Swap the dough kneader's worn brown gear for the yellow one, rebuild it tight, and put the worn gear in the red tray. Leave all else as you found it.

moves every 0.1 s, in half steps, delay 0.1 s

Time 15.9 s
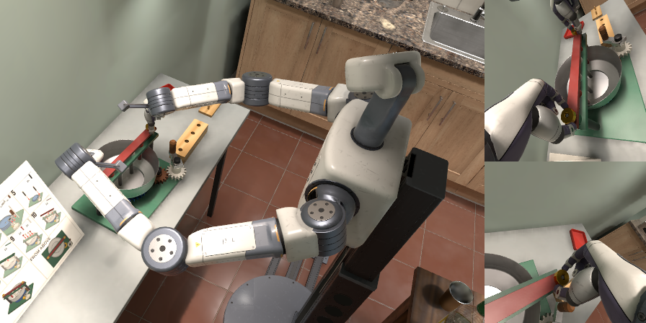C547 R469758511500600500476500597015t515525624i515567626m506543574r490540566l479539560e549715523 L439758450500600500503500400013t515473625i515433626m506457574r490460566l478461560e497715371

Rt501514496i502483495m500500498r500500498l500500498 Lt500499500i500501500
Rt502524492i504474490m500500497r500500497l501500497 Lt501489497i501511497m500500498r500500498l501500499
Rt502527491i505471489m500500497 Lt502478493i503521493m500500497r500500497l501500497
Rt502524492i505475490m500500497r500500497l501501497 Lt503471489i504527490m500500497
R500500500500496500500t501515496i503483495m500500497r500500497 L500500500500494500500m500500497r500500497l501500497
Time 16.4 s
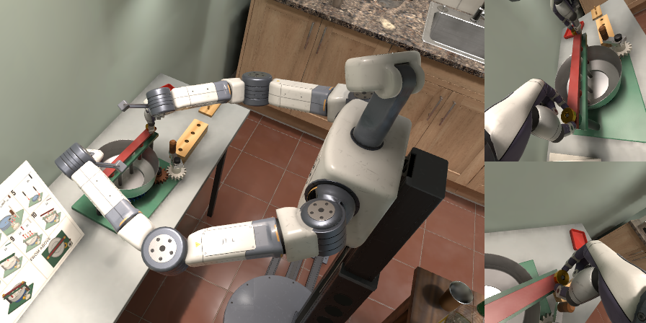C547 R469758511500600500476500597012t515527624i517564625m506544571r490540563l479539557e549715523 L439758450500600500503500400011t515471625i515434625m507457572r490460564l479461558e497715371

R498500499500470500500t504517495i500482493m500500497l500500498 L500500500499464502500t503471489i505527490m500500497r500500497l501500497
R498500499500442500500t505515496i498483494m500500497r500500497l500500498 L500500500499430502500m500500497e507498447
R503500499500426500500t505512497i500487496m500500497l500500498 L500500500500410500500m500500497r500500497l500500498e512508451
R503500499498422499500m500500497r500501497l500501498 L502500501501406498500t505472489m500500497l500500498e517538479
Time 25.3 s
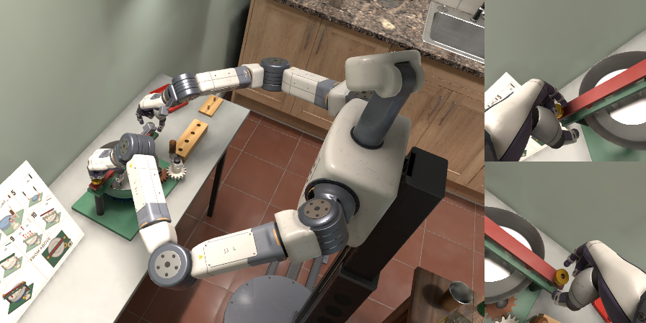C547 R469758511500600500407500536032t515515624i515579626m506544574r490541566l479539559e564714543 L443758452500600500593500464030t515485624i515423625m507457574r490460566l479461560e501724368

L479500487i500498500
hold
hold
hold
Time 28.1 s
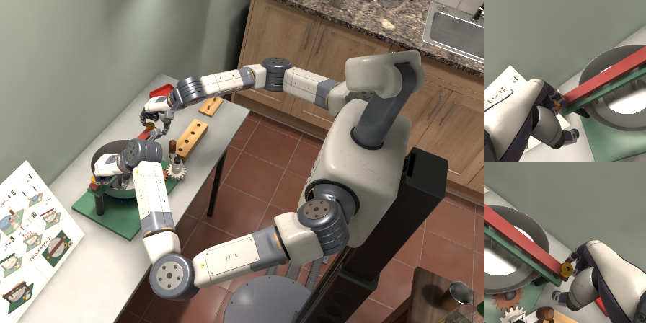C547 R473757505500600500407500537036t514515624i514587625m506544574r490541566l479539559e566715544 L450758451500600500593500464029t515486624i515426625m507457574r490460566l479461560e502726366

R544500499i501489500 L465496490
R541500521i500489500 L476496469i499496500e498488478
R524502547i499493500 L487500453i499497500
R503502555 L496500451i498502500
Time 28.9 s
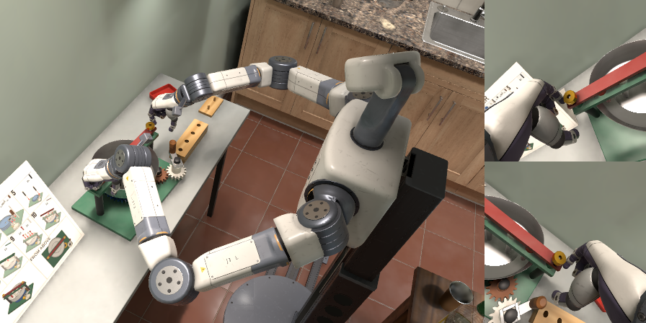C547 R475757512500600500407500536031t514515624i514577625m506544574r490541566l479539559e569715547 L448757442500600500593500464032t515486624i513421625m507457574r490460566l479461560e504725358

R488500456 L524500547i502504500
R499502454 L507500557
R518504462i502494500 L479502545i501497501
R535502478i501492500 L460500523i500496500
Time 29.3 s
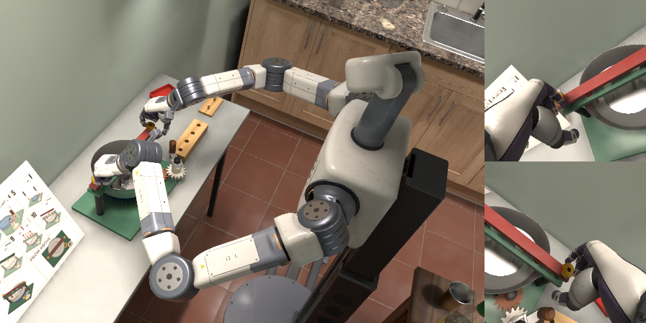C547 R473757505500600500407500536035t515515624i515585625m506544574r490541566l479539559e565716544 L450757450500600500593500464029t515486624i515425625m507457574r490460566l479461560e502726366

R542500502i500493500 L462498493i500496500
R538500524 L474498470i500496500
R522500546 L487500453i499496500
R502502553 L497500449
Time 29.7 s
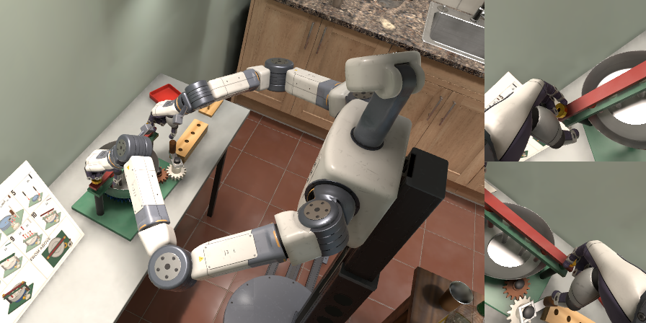C547 R481757506499600500407499536030t515514624i516575625m506544574r490541566l479539559e571716548 L444757449500600500593500463034t515485624i517417626m507457574r490460566l479461560e502725365

R477502540i499503501 L517502459
R459500520i499503500e480488490 L533502477i500507500e509498467
R447498498i500503500 L542500502i500506500
R443498485 L538498524i501505500
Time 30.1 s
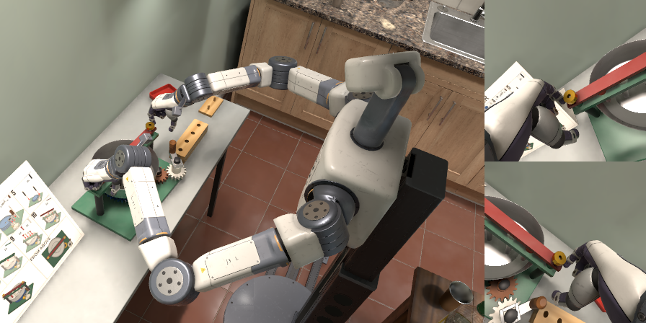C547 R474757512500600500407500536031t514515624i515578625m506544574r490541566l479539559e569714547 L448757442499600500593501464032t515486624i514421625m507457574r490460566l479461560e503725358

R461502484i500501500 L523502544
L500502552
L476502542i500497500
R501500503 L458500524
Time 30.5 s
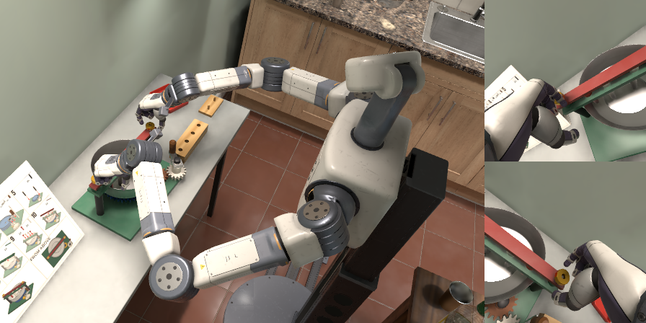C547 R469757510500600500407500536032t515515624i515579625m506544574r490541566l479539559e565714543 L450757450500600500593500464030t515486624i515424625m507457574r490460566l479461560e502726366

L444500499i500498500
L442498483
L462500482
hold
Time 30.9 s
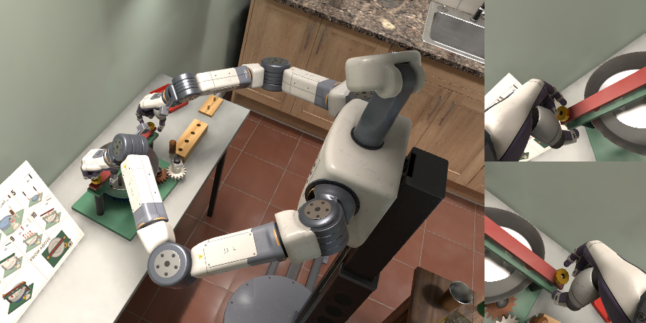C547 R469757510500600500407500536032t515515624i515579625m506544574r490541566l479539559e565714543 L439757450500600500593500464031t515485624i515421625m507457574r490460566l479461560e501724368

hold
hold
L500500500
hold
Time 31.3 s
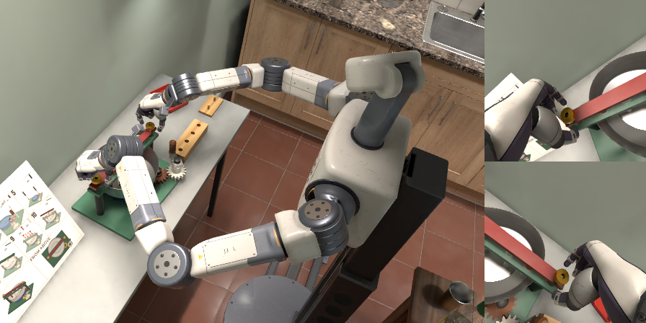C547 R469757510500600500407500536032t515515624i515579625m506544574r490541566l479539559e565714543 L439757450500600500593500464031t515485624i515421625m507457574r490460566l479461560e501724368

R498500499 L498500499
Rt500505500i500495500 Lt500495500i500505500
hold
Rt500505500i500495500 Lt500495500
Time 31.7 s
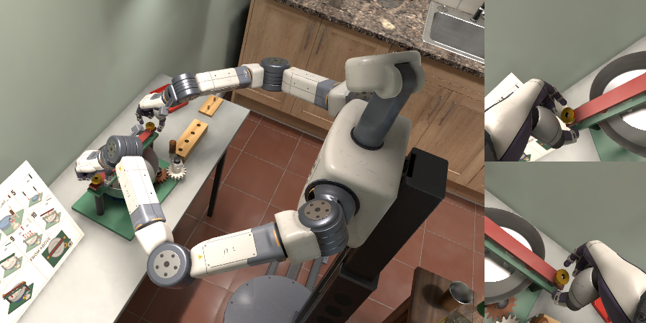C547 R469757510500600500407500536029t515517624i515577625m506544574r490541566l479539559e564714543 L439757450500600500593500464028t515483624i515424625m507457574r490460566l479461560e501724368

Rt500504500i500495500 Lt500496500i500504500
Ri500495500 Lt500496500i500504500
Rt500503500i500495500 Lt500496500i500504500
Rt500503500i500495500 Lt500496500i500504500
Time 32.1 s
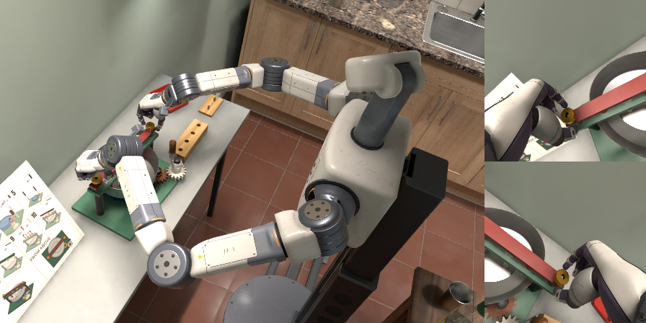C547 R469757510500600500407500536021t515521624i515571625m506544574r490541566l479539559e564714543 L439757450500600500593500464020t515478624i515429625m507457574r490460566l479461560e501724368

Rt500504500i500495500 Lt500496500i500504500
Rt500504500i500495500 Lt500495500i500504500
Rt500504500i500494500 Lt500495500i500504500
Rt500504500i500500499 Lt500495500i500502500
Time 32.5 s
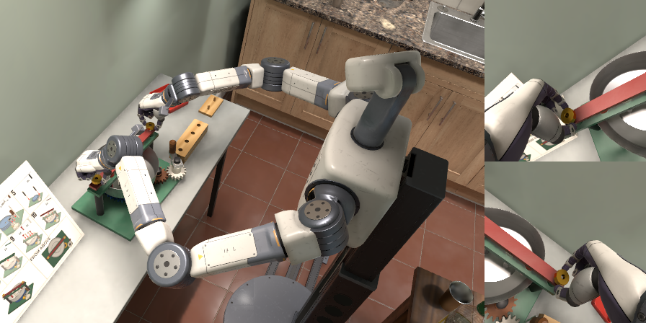C547 R469757510500600500407500536015t515525624i515567626m506544574r490541566l479539559e564714543 L439757450500600500593500464014t515474625i515433625m507457574r490460566l479461560e501724368

Rt500502500i500496499 Lt500496499i500504499
Rt501507498i502490497m500500498r500500498l500501499 Lt500492498i501509498m500500498r500500498l500500498
Rt501512497i502485496m500500497r500500497l501500497 Lt501487496i502514496m500500497r500500497
R500500500500494500500t501513496i502484495m500500497l501501497 L498500499500494500500i502514496m500500497l501500497
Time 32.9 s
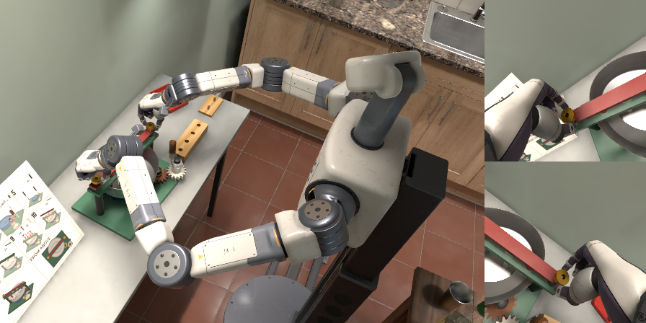C547 R469757510500600500407500536013t515527624i515565625m506544573r491541565l479539559e564714543 L439757450500600500593500464012t515472625i515434625m507457573r490460565l479461559e501724368

R501500498500458500500i502485496m500500497r499500497 L500500500500458500500t501485496i502515496m500500497r500500497
R500496500500422500500m500500497r499500497l500500498 L500496500500424500500m500500497r500500497l501499497
R501478503500434500500m500500497l500500498 L504480500500436500500m500500497e492494544
R503460510499470502500t502512497m500500497r500500497l500500498 L512464496500476500500m500500497r500500497l500500498e492484510
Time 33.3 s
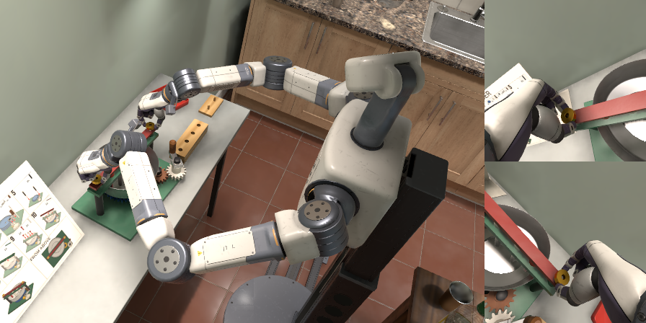C547 R469756511500600500400500500012t515527624i515565626m507544569r490541561l479540555e568713547 L439756450500600500600500500011t515472624i515434625m507456569r490460561l479460555e500725375

R506466528 L539476479500506500500m500500497l500500498
R511490552500498500500m500500497r500501497l500501498 L566506465500520500500m500500497r500499497l500500498
R514530571 L579544461498526499500
R514562577m500500497r500501498l500501498e533514520 L574572468498528499500m500499498l500499498
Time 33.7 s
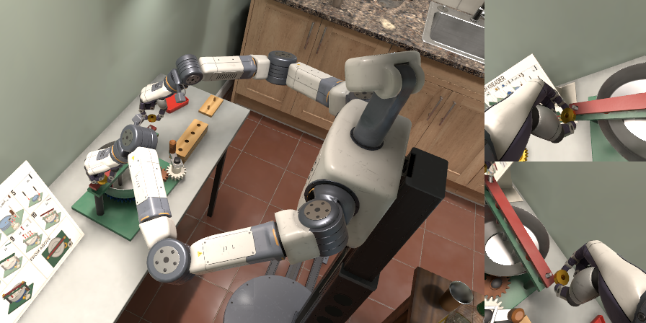C547 R470753518500600501400500496012t515527624i515564625m507544566r490541558l478540553e572712551 L448755445500600501600501493011t515472624i515434625m507456565r490459558l479460553e503727365

R510584571498498499500 L558594474498530499500
R508592560 L541604480501530498500m500499498r500499499e537530442
R507600546500498500500t502513497m500501499r500501499l500501499 L523612486501530498500e532526459
R508606538502498501500 L510616491501528498500e528526475
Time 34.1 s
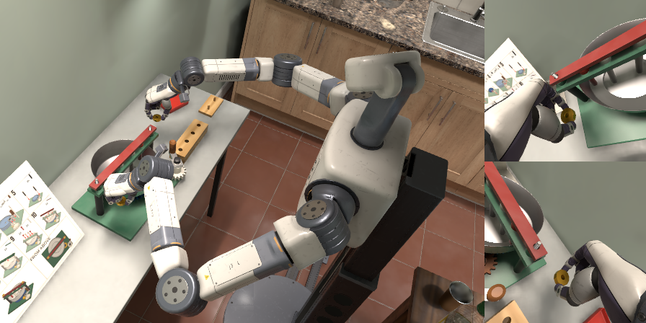C547 R472770532500600500400500495012t515527624i515564625m507544564r490542557l478541552e577718552 L459774440500600500596500472012t515472624i515434625m507455563r490458557l478459551e510734353

R506608528 L499602497500524500500r499499499l500499500e521522487
R504608521 L496584500502520501500
R502592512500498500500 L497560501502514501500
R501572503 L500540500
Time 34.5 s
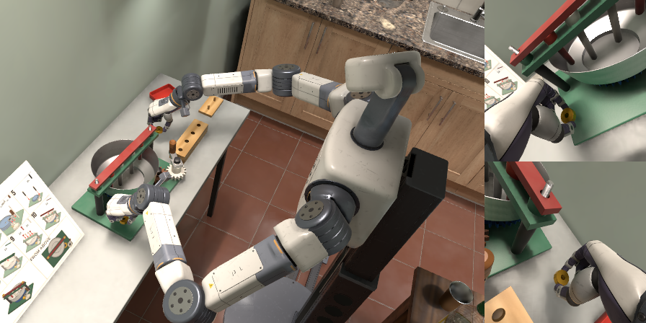C547 R473792537501600500400501494013t515526624i515564625m507545563r490542556l478542551e577726547 L459794440500600500590500457012t515472624i515434625m507455563r490458556l478458551e513738352

R500548500 L500518500
R500534500
R500518500
R500506500
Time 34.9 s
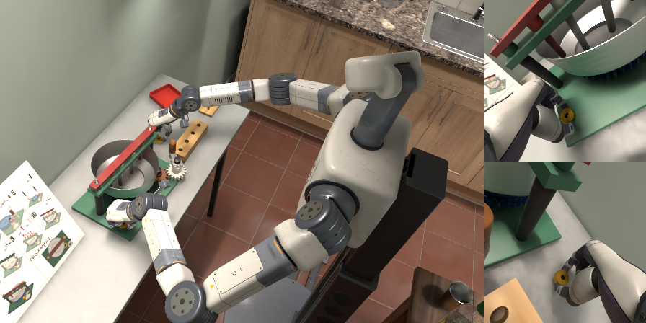C547 R473802537501600500400501493013t515526624i515564625m507545563r490542556l478542551e576730544 L459797440500600500590500456012t515472624i515434625m507455563r490457556l478458551e514739352

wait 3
Rt501508498i501492498 Lt500492498i501508498
Rt500501500i500499500 Lt500499500i500501500
Rt500498500i500502500 Lt500502500i500498500
Rt500496500i500504500 Lt500504500i500496500
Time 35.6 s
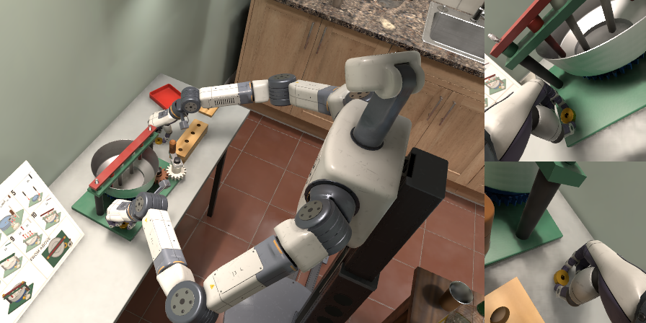C547 R473802537500600500400500493015t515525624i515565626m507545563r490542556l478542551e576730545 L459797440500600500590500456013t515473625i515433626m507455563r490457556l478458551e514739352

Rt500496500i500504500 Lt500504500i500496500
Ri500505500m500500501
Rt500499500m500499505r500499504l500500503 Lt500502500m500501505r500500503l501502502
Rm500498507l500499504 Lm500501506r500501504l500501503
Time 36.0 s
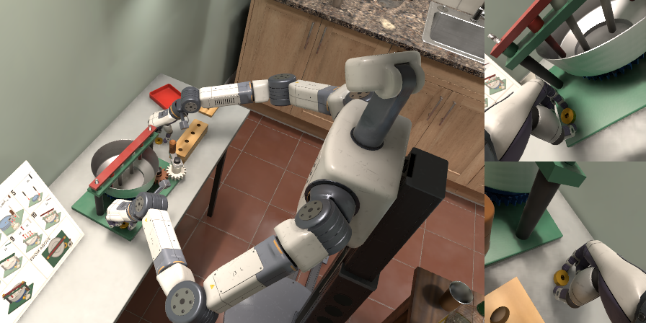C547 R473802537500600500400500493021t515521624i515570626m507545564r490542556l478542551e576730545 L459797440500600500590500456019t515477625i515429626m507455563r490457556l478458551e514739352

Rm500499507r500498507l501498506 Lm499500506r500502507l501502506
Rm499500506r500499505l501498503 Lm499500506r500501504l500501504
R500490500t500497500i500504500r500499505 L500496500m500500502r500499503
R500470500r500500502l500500502 L500484500m500500502r500500502l500500502
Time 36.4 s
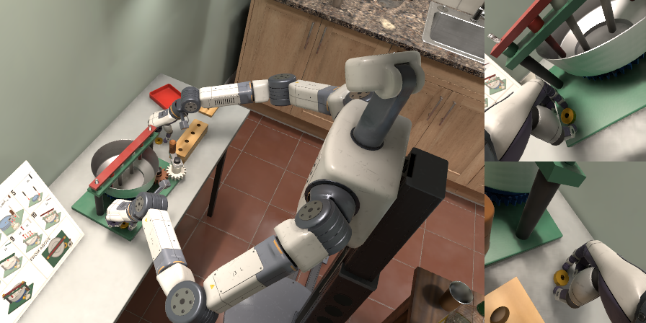C547 R473802537500600500400500493021t515521624i515572626m506543572r490540564l478540557e576729545 L459797440500600500590500456020t515477625i515428626m506456571r490459563l478461557e514739352

R498440499499504502500m500500501r500500502 L500470500500502500500m500500502r500500502
R499416493499510502500m500500501l500500502 L501462498501506503500
R496398488500516500500e504456528 L503456499504512506500m500500502r500500501l501500501
R492392477500516500500 L503452497506516507500m500500502r500501501
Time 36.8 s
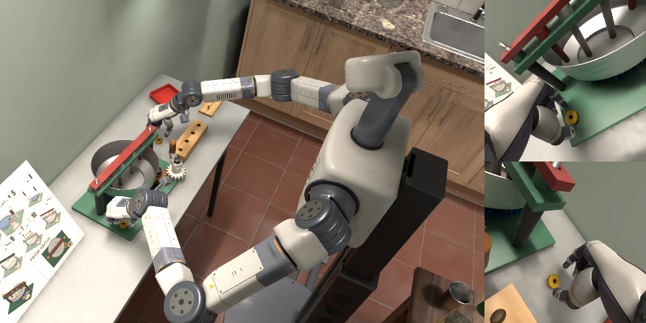C547 R473786536499600500400499500026t515519624i515575626m506544574r490540566l478540559e578724550 L459790439498600501588502452020t515477625i515428626m506457573r490459565l478461558e513736350

R490390468502516501500l501499501 L505448498508520508500
R485396457500516500500 L506446496508520508500r500501501l500500501
R482400449499518502500 L509446495506520507500
R478410437499518502500 L510448496506520507500
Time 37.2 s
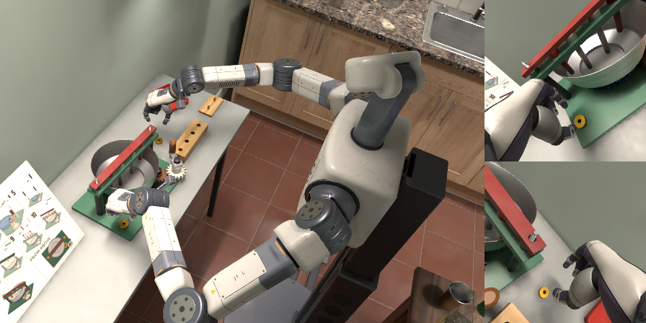C547 R471766529499600500401499510026t515519624i515576626m506544574r490540566l479539560e574716551 L460780439494600506581509442020t515477625i515428626m506457574r490460566l479461559e513731343

R476416427500516500500 L513448495508522508500
R471424419500516500500e443466466 L514450493508522508500e502466464
R469436412502516501500 L516450492508520508500
R466448404502516501500 L521450491508520508500
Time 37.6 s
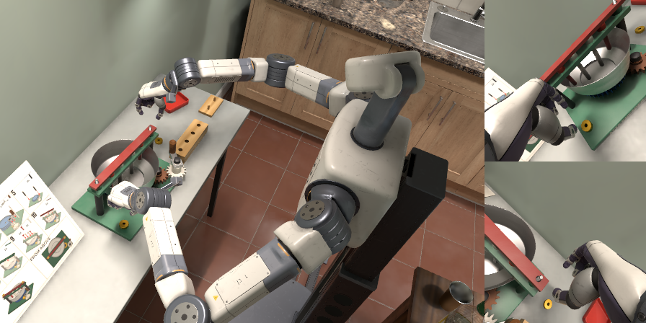C547 R465750514497600500403497522026t515519624i515576626m506544574r490540566l479539560e564710544 L463770438489599512571516431020t515477625i515428626m506457574r490460566l479461560e514725336

R466462399500518500500 L523452490508520508500
R464480394500518500500 L524454488506520507500
R465506397501516503500e440492419 L526460489506518507500
R467536402501516503500 L523470490505516504500
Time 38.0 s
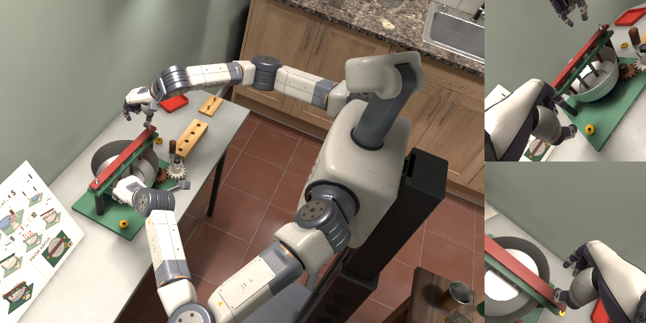C547 R458743494497600501406497534026t515519624i515576626m506544574r490540566l479539560e550708529 L468760436486597518559523423020t515477625i515428626m506457574r490460566l479461560e516719329

R474554427501516503500 L518482492504512502500
R485566453500514500500 L510492497502506501500
R492556482500510500500
R498532495 L499500502
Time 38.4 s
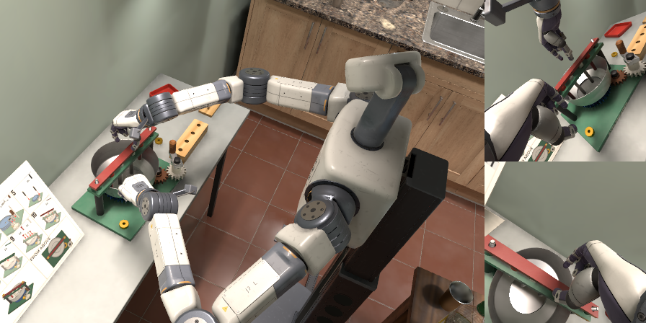C547 R454754480497600502410496544026t515519624i515576626m506544574r490540566l479539560e546712517 L471757435486597521554526420020t515477625i515428626m506457574r490460566l479461560e517717327

hold
hold
hold
R502510501t501503500i500497500
